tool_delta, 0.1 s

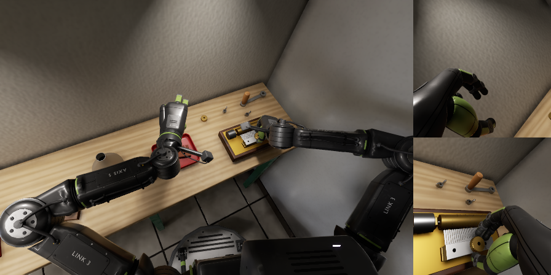R 275 706 411, 0 100 3, 22 -3 97, 28, tips 13 25 124, 24 68 125, 6 68 125, -10 43 56, -22 42 51. L -22 588 409, 1 76 65, -7 65 -76, 42, tips 15 -19 124, 24 -75 126, 6 -75 125, -10 -40 66, -22 -39 59. Base. Camera 799, 9 87 48, 99 -10 0

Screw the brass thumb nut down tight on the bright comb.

R500503500499501448501t500500500i500500500m500501500r500498504l501499503 L500500501500500500501t500500500i500499500m500500500r500500500l500500500 B500500500
